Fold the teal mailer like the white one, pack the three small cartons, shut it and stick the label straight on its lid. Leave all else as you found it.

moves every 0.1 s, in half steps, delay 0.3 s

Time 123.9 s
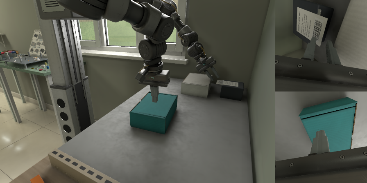C524 R516580401506599513409500542000e474487351 L620588489555577468434564539025e550488540

hold
hold
L504508498
L509516496
L514522492
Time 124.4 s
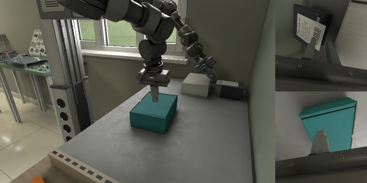C524 R516579401506599513409500542000e474487351 L619588487555577468434564538025e550488539

L518520490
L520512487
L519502488
L514490492
L508482495501500498490
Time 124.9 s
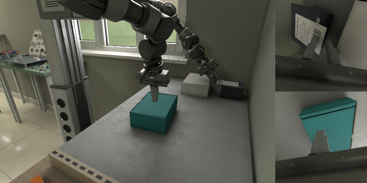C524 R516579401506599512409500542000e474487351 L622592485555577467433564538025e548493534

L504476498
L504474498498500499474
L508476495498500499500
L509488496
L506508499500500500500
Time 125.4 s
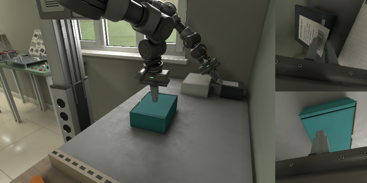C524 R516579401506599512409500542000e474487351 L624589484555577468434564539011e548492532

hold
L506506499
hold
hold
R503506499 L504506498
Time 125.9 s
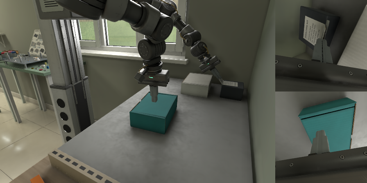C524 R516579401506599512409500542000e474487351 L624586484556576467434565538000e549490533

L503504499
L501504498
L500498500
L497488501
L496470502
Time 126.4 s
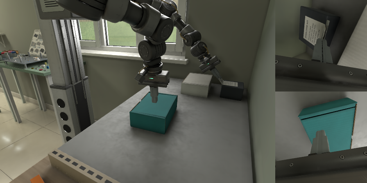C524 R516580401506599513409500542000e474488351 L624586484556576467434565538000e550489534

L495448504
L492434505501500503500
L498424503
L499432502
L501446498
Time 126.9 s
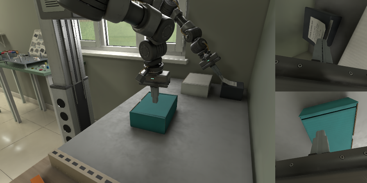C524 R516580400506599513409500542000e474488351 L624579484556576467434565538000e552484538

L502462497
L501480498
hold
hold
hold
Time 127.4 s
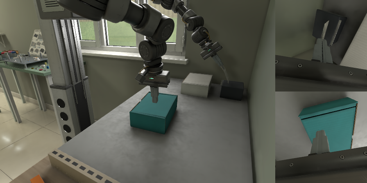C524 R516580401506599513409500542000e474488351 L624566484555577467434564538000e555471544

hold
L500500500
L500496500
L500494500
hold
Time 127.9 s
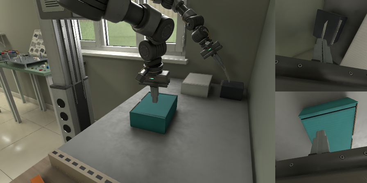C524 R516580401506599513409500542000e474488351 L624565484555577467434564538000e555470544

hold
hold
L473500483
L444500465
L414498444
L397498434
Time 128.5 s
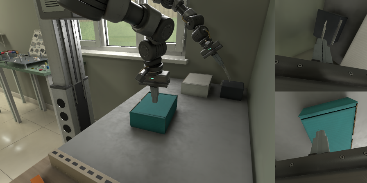C524 R516580401506599513409500542000e474488351 L624565484555577467434564538000e555470544

L389500429502500501500
L387502428503498502500
L390500427502498504500
L389500429502496504500
L389500429502496504500
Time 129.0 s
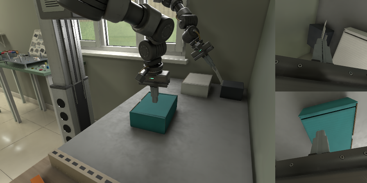C524 R516580401506599513409500542000e474488351 L603565471555577468433564538000e556469541

L386502429502496504500
L387500428502496504500
L387500428502496504500e473526396
L389500429502494504500
L387502428502494504500
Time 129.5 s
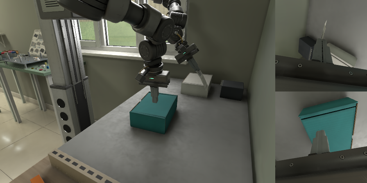C524 R516580401506599512409500542000e474488351 L576565454554579471431561538000e554472525

L389500429502494504500
L389500429502496504500e435516382
L388500430e426498376
L391502432502498501500e419484377
L405506453e425492404
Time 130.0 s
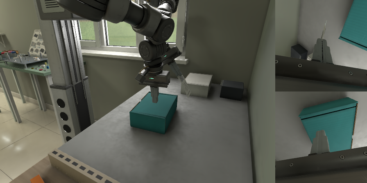C524 R516580401506599513409500542000e474488351 L548565436552581474427558536000e545480499

L423510473
L447522495
L467530508
L473536516
L468538518
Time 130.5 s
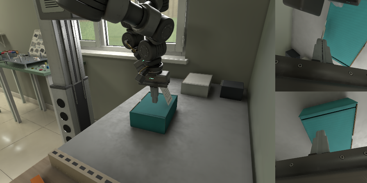C524 R516580400506599513409500542000e474488351 L523566422552582476426557535000e527480474

L465540514
L468542513e481544504
L476546511e482546510
L484548511
L491542506
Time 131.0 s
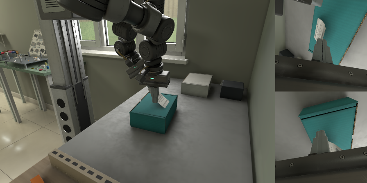C524 R516580401506599513409500542000e474488351 L515575425552582476426557535000e522487472

L495532504e493528512
L499516502
hold
L500500500
hold
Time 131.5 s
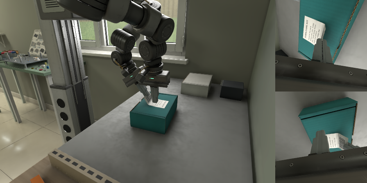C524 R516580401506599512409500542000e474488351 L511585426552582476426557535000e518496474

hold
R506502528502500508500
R515508559506500518500
R524516590509500527500
R527524597510500530500
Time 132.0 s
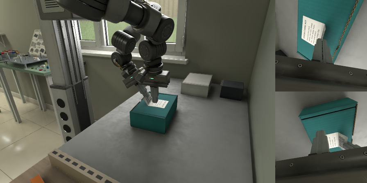C524 R516580401506599513409500542000e474488351 L511586427552582476426557535000e518497475

R521536576507500526500
R514546546506500520500
R504540517504500512500
R500526504
R500514500500500500500
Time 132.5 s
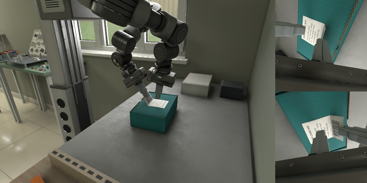C524 R521585419486597519411480541000e488492371 L511586427552582476426557535000e518497475

R501508498 L498500499500500500522
L497498501e500506504
L493496503e497512508
L487492506
L483484516
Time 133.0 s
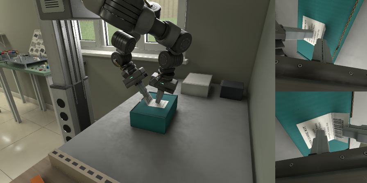C524 R522591421481596521413474541000e491496378 L511586426552582476426557535002e518497475

R500502500 L498474541e517476496
R500504500 L522470575e536444494
R500506500 L549478596501496498500e552442511
R500508500 L566490602503488499500e558458531
R500510500 L576498601503480499500e553470540
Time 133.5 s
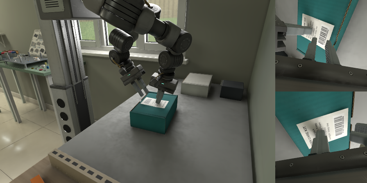C524 R522591421481596521412474541000e490495378 L508583430551582476426557535022e519497476

R500510500 L577498600503474499500e545466533
R500512500 L575502596502472497500e539472531
R500510500 L575508596502470497500e535476531
R500500500 L575514596502470497500e534478533
R497490501498500499500 L577514595502470497500
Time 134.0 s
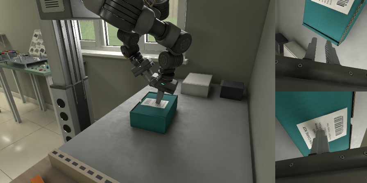C524 R522592421481596520412474541000e491496379 L523579454555582482423557527022e531486482

R494484501491498492500 L576514594501470494500
R491480504482498484526 L574514593501470494500e541508577
R489486507478498479500 L572514596501472494500
R488494509478500479540 L572514596500472493500
R490504505481500481538 L575516596501472491500e529510586
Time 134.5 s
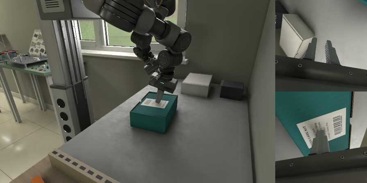C524 R521590421483597518412477541000e490495377 L542582478560580497420560507022e540483492

R493508503485500486536 L575518591499472490500e525522607
R497512501 L573526590499472490500e517536624
R499512502 L571536587499474490500e506542624
R500512500 L569554578500480493500e493544609
R500512500 L565566566499486494500e487540586
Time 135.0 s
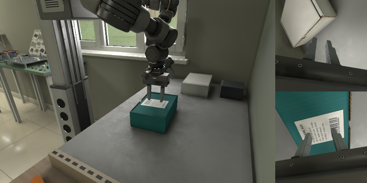C524 R519589422499600501409499542055e489495376 L560586501564576513425565488022e548486515

R498514499 L552562549499492497500e487532558
R498512499 L539546531e489522536
R500510500 L528526508498502499500e494510517
L526510493e496506507
R498512499 L525504483e498504499
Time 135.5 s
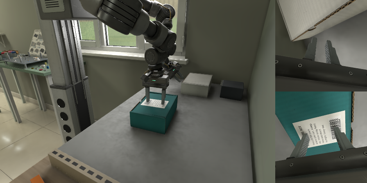C524 R519592422500600500410500543062e489497377 L577599520565572524432569476022e547496538

L525502483e499504497
R498502499 L528502482
R498490499 L527502484
R498468496e506476487 L521502485
R492446490e508460476 L509498489e497504501
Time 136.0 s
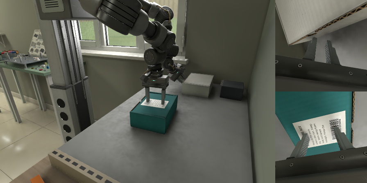C524 R519592422501600499410501543062e489497377 L583603520566572523432570476022e546498540

R478442467500500500500e502444454 L486482492e496504521
R461448445e485448434 L460466492
R450458429e468458423 L442446476500500500500
R449466426 L439436462500500500540
R460478442 L454446460500500500540
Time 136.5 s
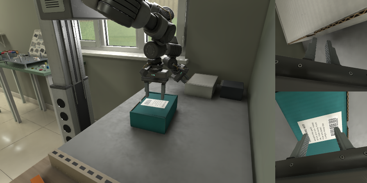C524 R517584420500600500409500543062e490491372 L587602517566572523432570476022e546498540

R476488464 L472466473500500500540
R487492480 L484480483500500500540
R491492485 L490484486500500500528
R489492484 L489484484
R487492480 L483482478e500500462
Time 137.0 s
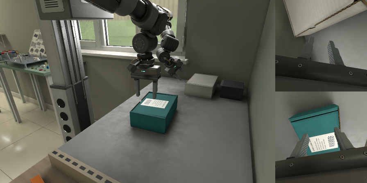C524 R507577405500600500410500543062e481483356 L575590509565572523432569476042e545500542

R486492477 L476486466499500502500e519462420
R485492479 L479478473500500500500e531422382
R482490472 L475458468e525398350
R480488468 L465438457503498499500e505394336
R483490478 L463438453503498499500e490410357
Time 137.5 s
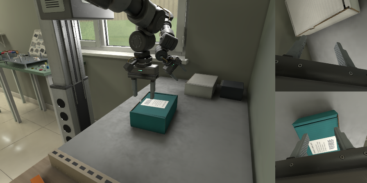C524 R504574401500600500410500543062e478482352 L571586504565573522431569476070e545499534

L468450464e482436400
R498498499 L482474484e486468447
L495492497
L502502504
hold
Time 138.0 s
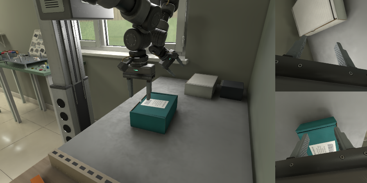C524 R500572395500600500409500543062e473480347 L563574494566572522432569476070e547477502

hold
hold
hold
R498496499 L498500499
R498494499
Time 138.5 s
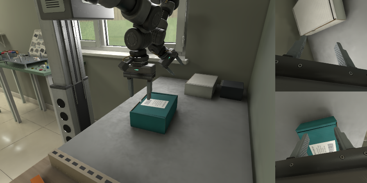C524 R501572395500600500410500543062e474480347 L563573494565572523432569476070e546475499

hold
L498498499
hold
hold
R512514531498498499460e531498526
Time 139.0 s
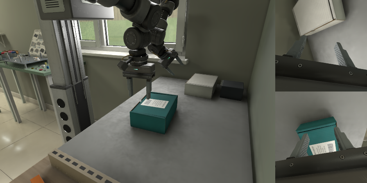C524 R500572395500600500410500543062e473479346 L562573494565572523432569476070e546475499

R523528561e554506553 L501500503
R532542588499500497500e566524576
R536548600
R539552604499500497500
R538554599
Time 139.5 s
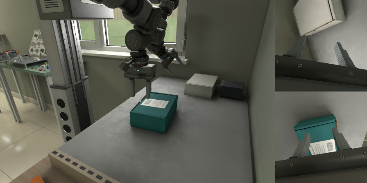C524 R502574400500600500409501542047e479480351 L562573493566572523432569476070e546475499

R527556573499500497500
R515552544499500497500
R506538518
R502522504
R501512498
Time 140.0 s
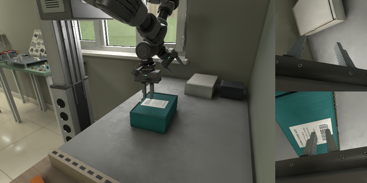C524 R511587423502600499409502542022e490491373 L562573494565572523432569476070e546475499

R500510500
R500512500
hold
R500514500
hold
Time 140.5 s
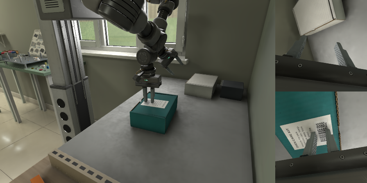C524 R512593425503600499409503542022e490495377 L562573494565572523432569476070e546475499

hold
R500504500
R499490497500500500540
R494460487502500501540
R488432469502500501540
R476430440502500501534
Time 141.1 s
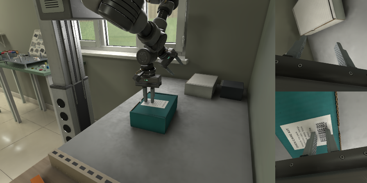C524 R512593425503600498409503542022e490495377 L562573494565572523432569476070e546475499

R464444410501500503500
R459454392
R460458390501500503500
R466466411
R475474435501500503500
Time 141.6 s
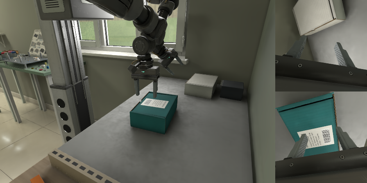C524 R507579412502600499409502542071e487486364 L562573494565572523432569476070e546475499

R485486467
R496494488
hold
hold
hold
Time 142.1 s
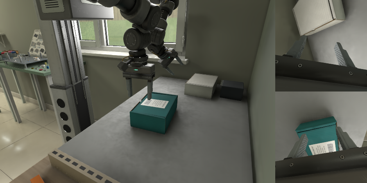C524 R500572395500600500409500542071e474479347 L562573494565572523432569476070e546475499

hold
hold
hold
hold
R502500501
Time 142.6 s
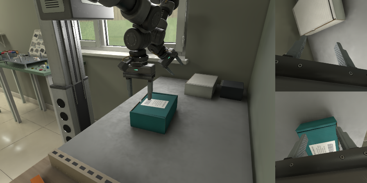C524 R501572395500600500409500542071e474479347 L562573494565572523432569476070e546475499

hold
hold
hold
hold
hold
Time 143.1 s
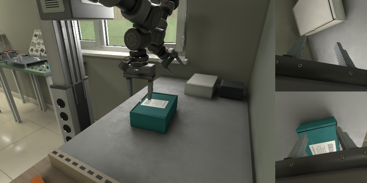C524 R501572395500600500409500542071e474479347 L562573494565572523432569476070e546475499

hold
hold
hold
hold
hold
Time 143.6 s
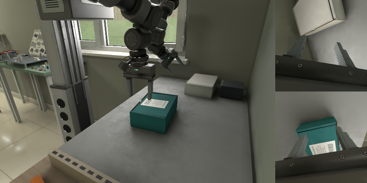C524 R501572395500600500409500542071e474479347 L562573494565572523432569476070e546475499

done
